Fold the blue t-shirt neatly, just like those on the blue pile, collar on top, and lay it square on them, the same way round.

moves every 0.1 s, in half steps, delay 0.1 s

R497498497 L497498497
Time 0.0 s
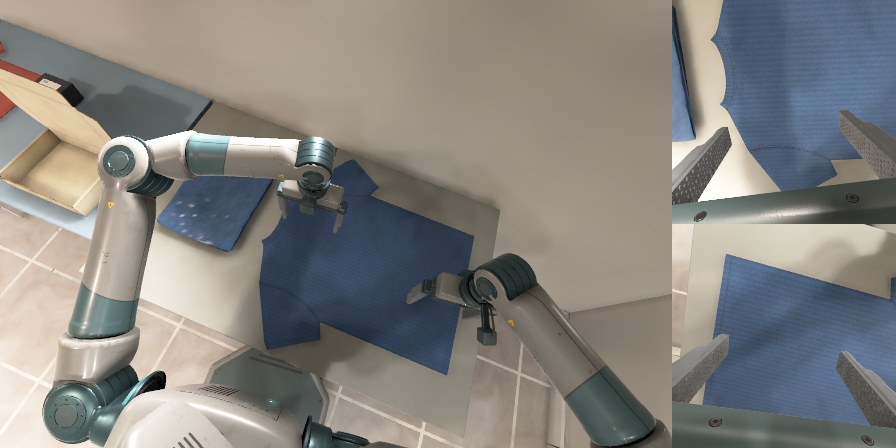C564 R581681280500600500404500526128e611609201 L503684336500600500597500474128e418629334

L487496499
L473492500
L455486502500502500500
L441482500
L426478501
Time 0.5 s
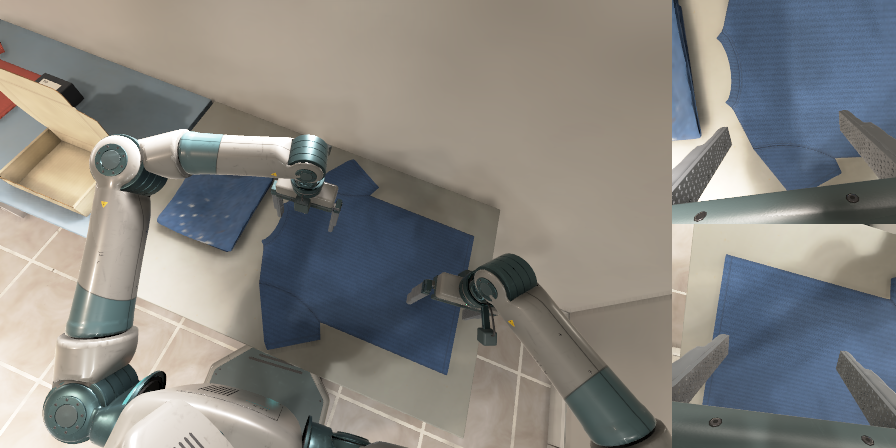C564 R581681280500600500404500526128e611609201 L497683336500600500596500473128e413629334

L415474502500502500500
L405470503500504500500
L395468505500504500500e406494491
L388466504500504500500e399494487
L381466503500504500500e397496483
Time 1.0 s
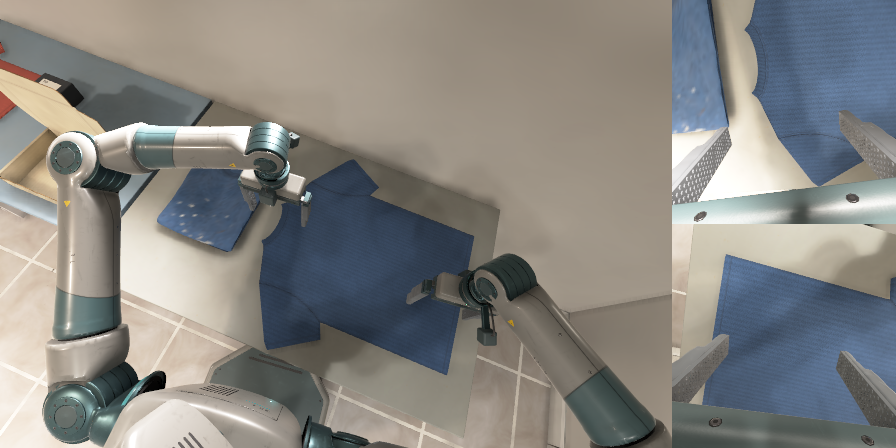C564 R581682280500600500404500526128e611609201 L477677337500600500596500471128e394627333

L377464505499504501500e391484472
L373464507499504501500e389478462
R499498499 L373462504499504501500e392484459
L373464504500504500500e396492457
L377464505500504500500e400488450
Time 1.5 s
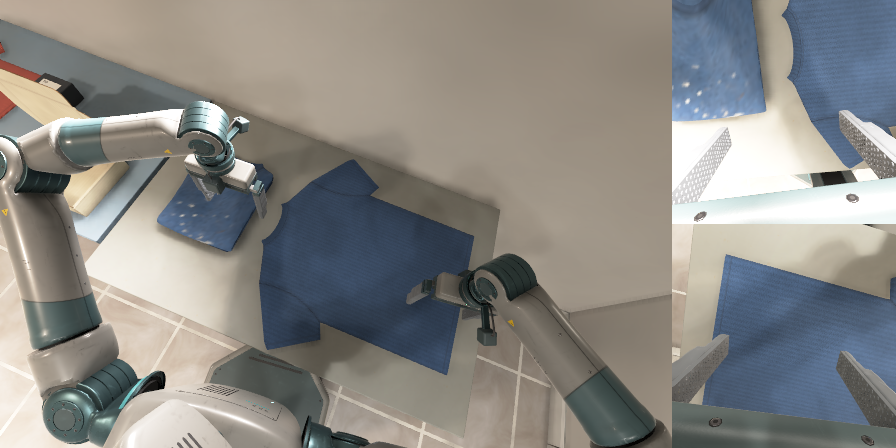C564 R581681280500600500404500526128e611609201 L451670339501600500595499468128e370624326

L380466505499504501500e408490450
L388468504499504501500e418488448
L398470502e425488449
L407472502501504501500e435492452
L415474502e445488453
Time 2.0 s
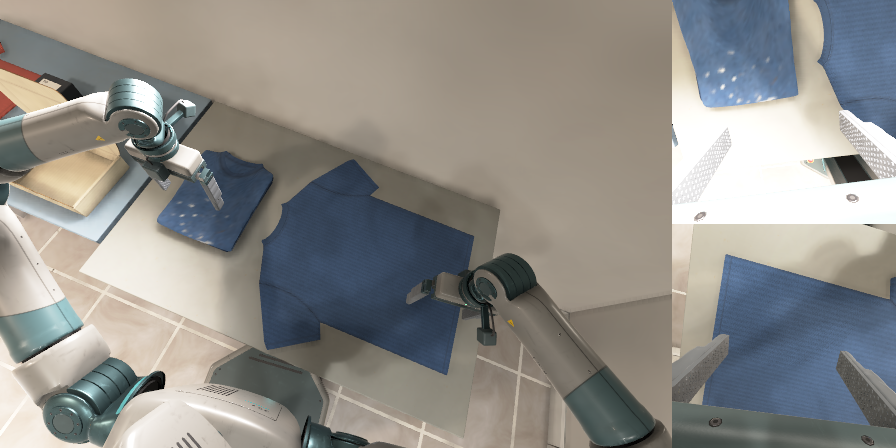C564 R581681280500600500404500526128e611609201 L430664340501600500594499466128e354623316

L428478502e455490460
L439482502500502500500e466494469
L457488499
hold
L490496499
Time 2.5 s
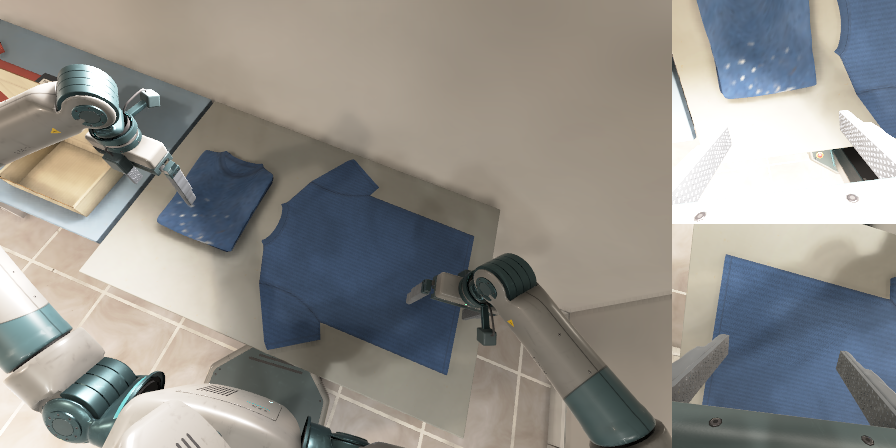C564 R581681280500600500404500526128e611609201 L417660341501600500593499464128e343621308

hold
hold
L500498497
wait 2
L500498497
L500496494
hold
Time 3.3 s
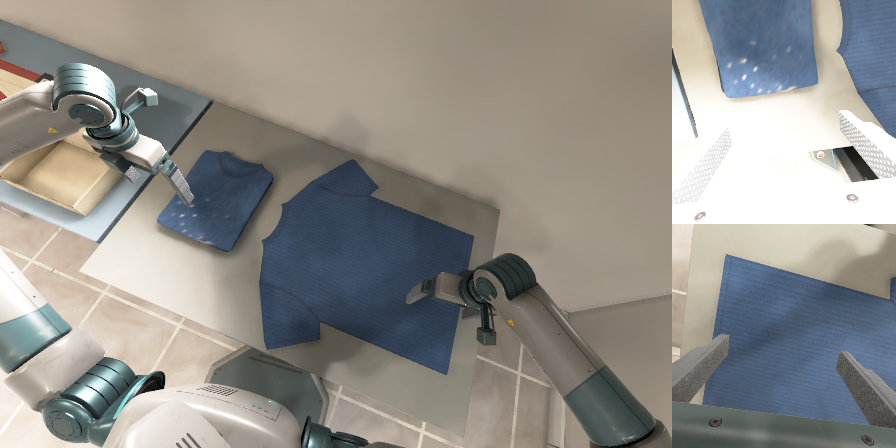C564 R581681280500600500404500526128e611609201 L416660341501600500593499464128e343621308

hold
hold
L500500497
R503498494500506500500 L505502491500496500500
R505498491500510500494 L515506484500490500494
R509500487500516500500 L523510475500484500500
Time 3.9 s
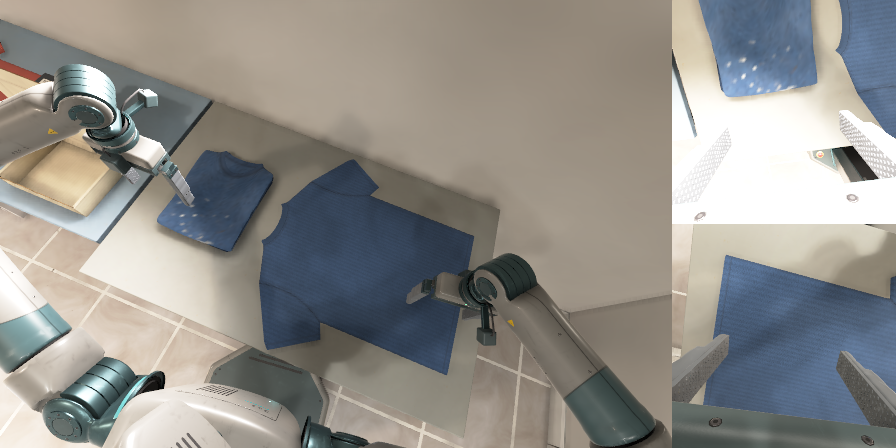C564 R581681280500600500404500528128e611609201 L417660340501600500594500465127e343621308

R512500484500520500496 L529512467500480500496
R515502481500524500500 L533516463500478500500
R516504479500528500495 L538518458500474500494
R519508476500530500500 L542524454500472500500e520480502
R520510475500534500494 L548526449500468500494
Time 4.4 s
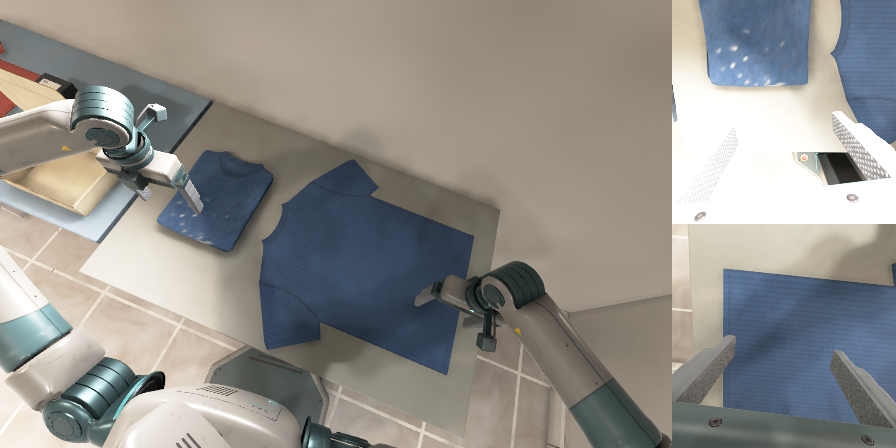C564 R585682277500600500411500545113e612611196 L425664332500600500598500482112e346618308

R521514473500536500500 L551532444500466500500
R523516472500538500493 L554534441499464499493
R523520472500540500500 L556540438499462499500
R522524469500542500493 L558542436499460499493e541470508
R522528469499544499500 L559548432500458500500e548464506
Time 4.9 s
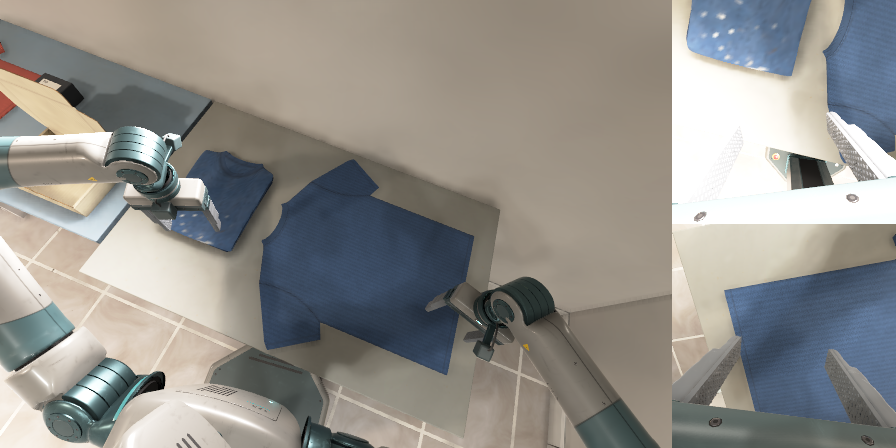C564 R589686271499600500427499569093e614616189 L437672320500600500600500509092e353613310

R524532468499546499493 L561550429500456500492e554462509
R525536466500548497500 L564554426499456499500e563464511
R525538466501548499493 L564556426499456499493e570464512
R525542466500548500500 L563560425499456499500e578462512
R524542468500548500492 L563560425499454499493e588462510
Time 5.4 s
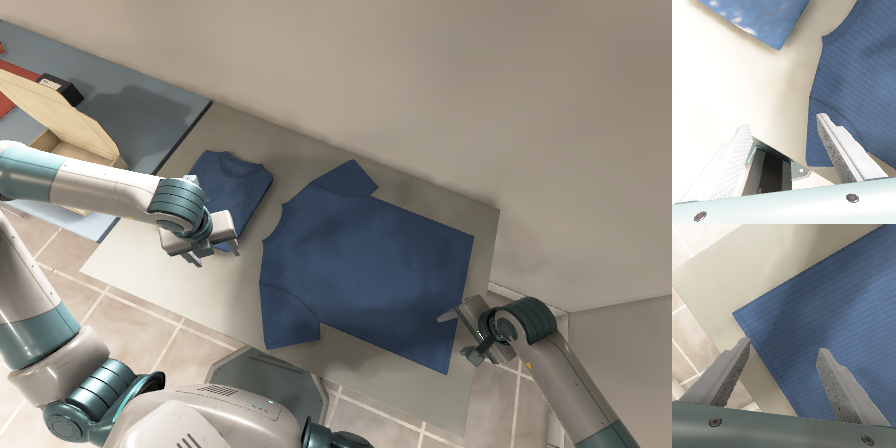C564 R595694264500600500455500589079e616623181 L450684305499600500591501541077e367604311

R524544468500548500500 L563562425500454497500e595462508
R522546469500546500494 L561564426500456497493e604462505
R521546468500546500500 L560562428500456497500
R521546468499544499494 L557562428499458499494
R520544469499544499500 L554560431499460499500
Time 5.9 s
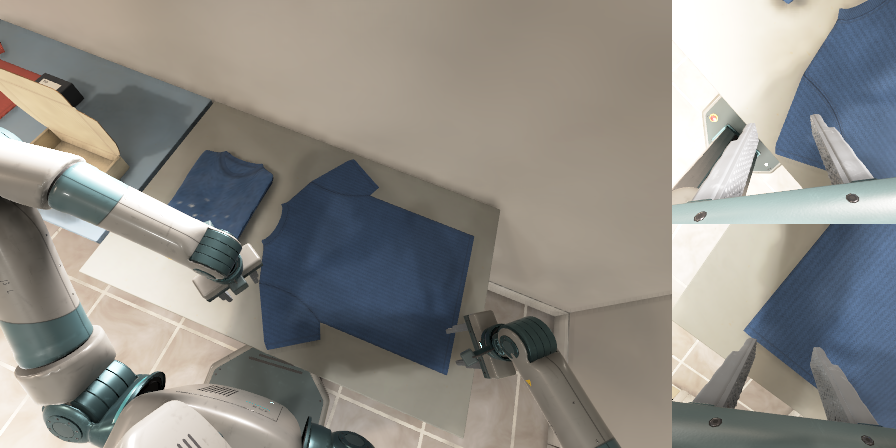C564 R600705258499600500488499599059e617629174 L464697290499600500573501568057e390595311

R518542471499542499495 L553560435499462499496
R517544475501540499500 L549560437499464499500e622474481
R516546474500536500496 L546560440500466497496e623478474
R514548475500532500500 L542558444501470499500e619482470
R512548478500530500496 L538556448501472499497e610490470
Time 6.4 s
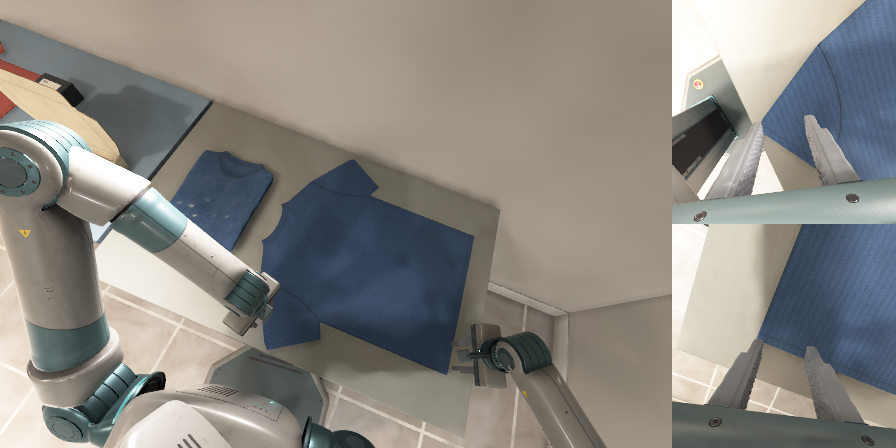C564 R605715252500600500517500599050e616629170 L474710277499600500553501585049e416590307

R510546482501528499500 L533550454499476499500e600494469
R509540484501526499500 L529546459499478499500e592498470
R508534485500522500500 L524540465499480499500e579498472
R505528488500518500500 L520532469501484499500e568502475
R502518491 L513520479501490499500e544502484
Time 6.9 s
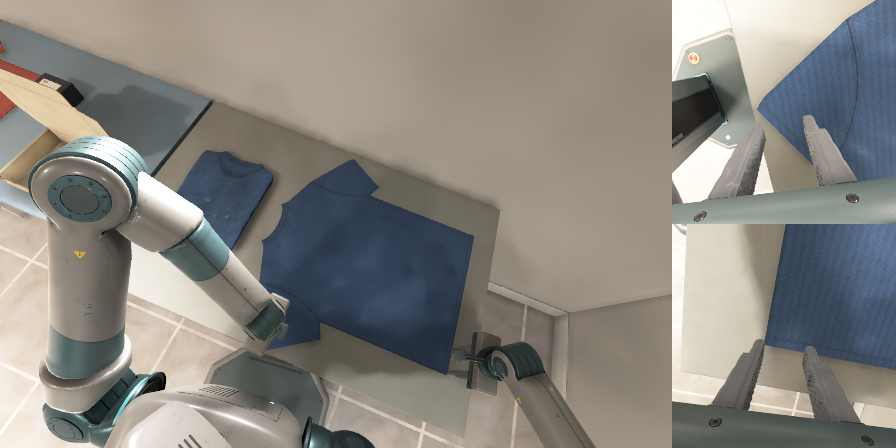C564 R607724249500600500534500594046e615630169 L481720268499600500539501592046e436589300

L505510488501496499497e522502493
L498502496499498499497e507502498
Le501502501
R499498499
hold
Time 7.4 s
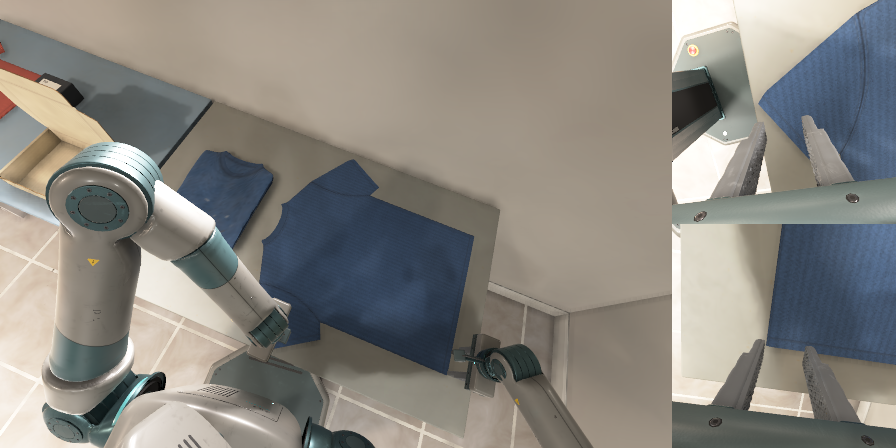C564 R607725249500600500536500593046e615629169 L482722267499600500537501593043e438589299

hold
hold
L499500499
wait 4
R496496499
L497498500
hold
hold
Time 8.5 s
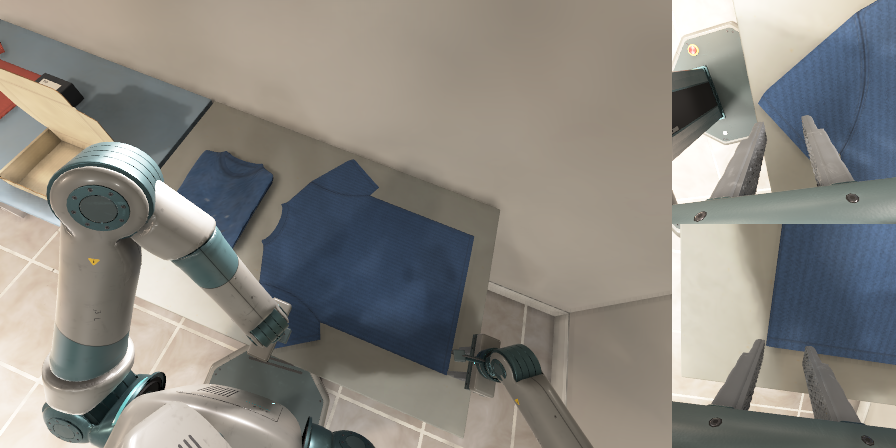C564 R607725249500600500536500593046e615629169 L482722267499600499537501593043e438589299

hold
R500506497 L497510497
R503516497 L494522497
R504528498 L491536495
R507534498 L491544495
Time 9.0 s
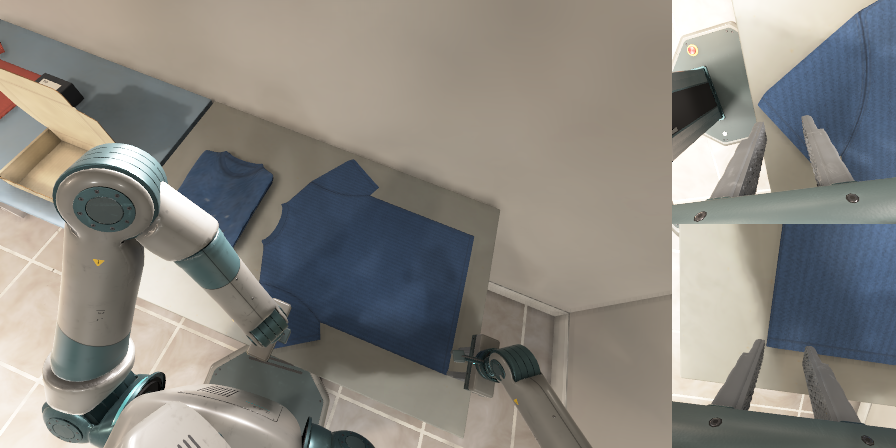C564 R608727248500600500536500593046e616630169 L481725267499600499537501593043e441590299

R507540498500502500500 L491552495501500499500
R507544498 L490556496e556528497
R507544498 L488556495e548544519
R506544497 L491554495e538560542
R503540500 L493550496e526568555
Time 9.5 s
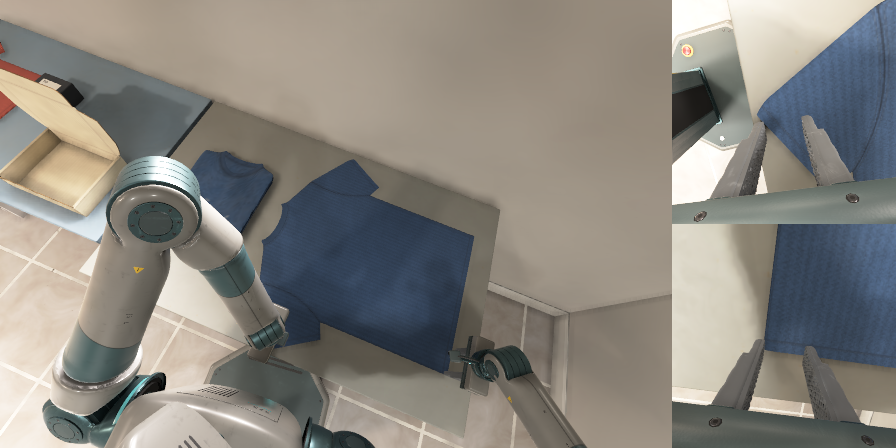C564 R610737248500600500537500593046e618635171 L480736266500600500537500593043e451597300

R500538500 L494544497e517572559
R499532499499500499500 L497536497e511566553
R499526499 L497530497e508558545
R497522497 L499524499e505550537
R499516499 L499518499e500544533
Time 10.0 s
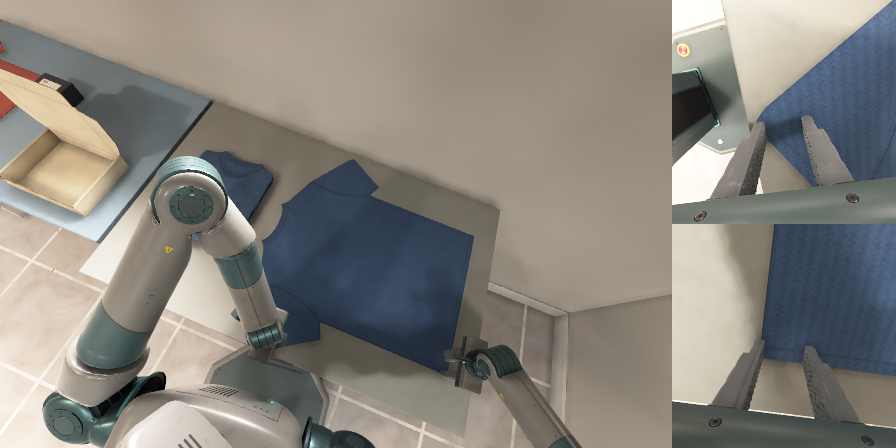C564 R610744248500600499537500593046e620639173 L479744266500600500537500593043e454610311

R499512499 L499512499e496536529
R499508499 L499508499e494532524
R499504499500500500497 Le495522517
hold
hold
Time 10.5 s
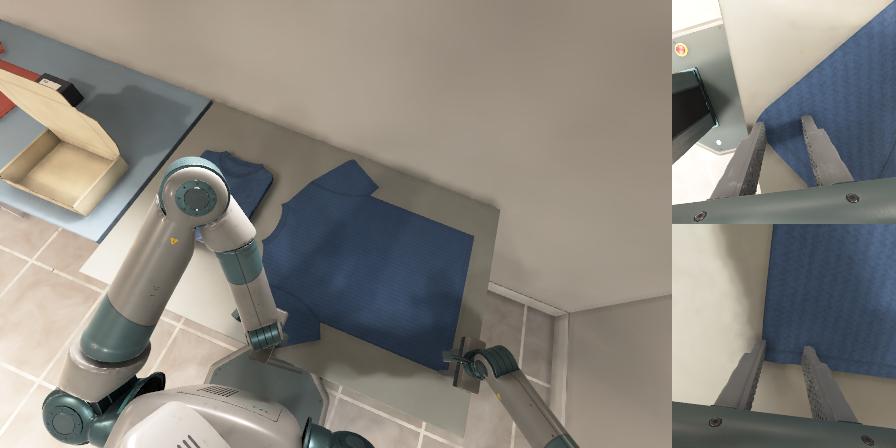C564 R610746248500600500537500593043e621640173 L480746266500600500537500593043e452615315

hold
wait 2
R499502499500500500495 L499504501500500500494
R499502501500500500490 L500504503500500500490
R500502503 L500504506
R500502506499500501493 L500504506500500500493
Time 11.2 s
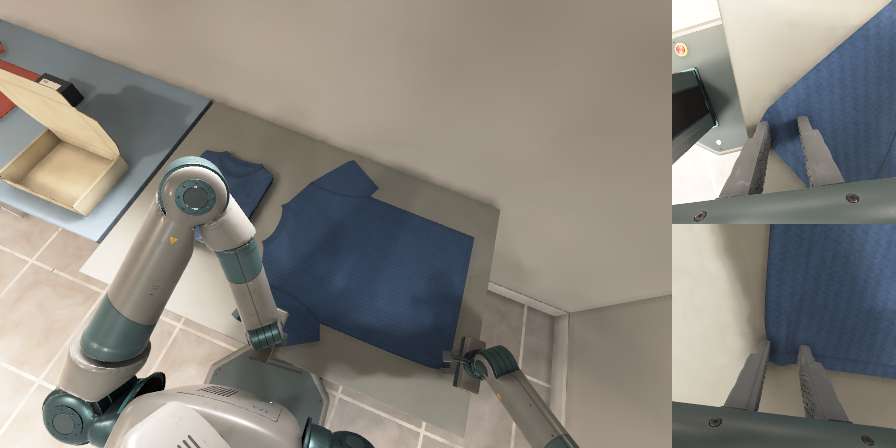C564 R610746249501600500537500593033e621640173 L480746266500600500537500593033e452615316

R500502506 L502504507
R500502506500500500495 L502504507501500499495
R500502506500500500500 L502504507
R500502506500500500495 L502504507503500500494
R502502507 L500504508501500501500
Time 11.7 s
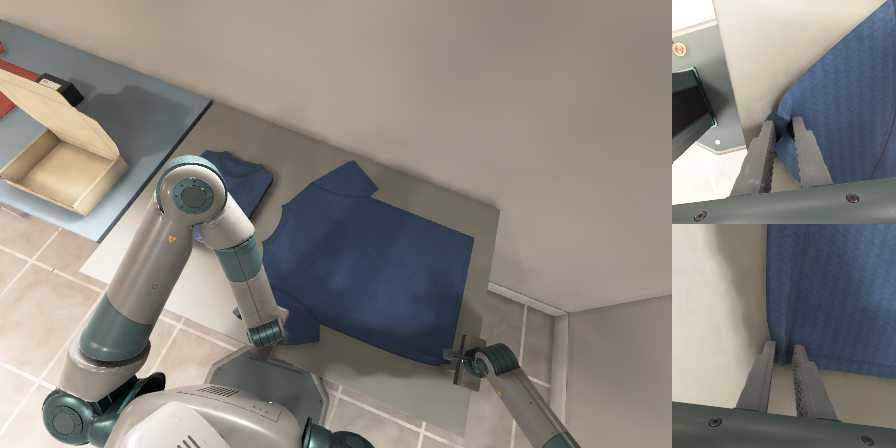C564 R611746250500600500537500593016e622642174 L480746268501600500537500593016e451615316

R502502507500500500494 L500504508501500501494
R502502507 L500504508500500500500
R500502506500500500497 L502504507500500500497
R500502506 L502504507
R500502506 L502504507
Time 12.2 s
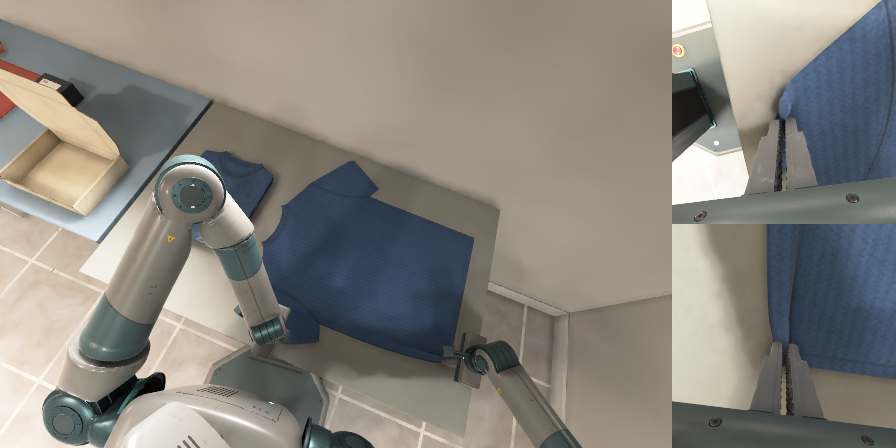C564 R611746251500600500537500593006e622644175 L481746269500600500537500593006e450615316

hold
L499504504
hold
hold
hold
hold
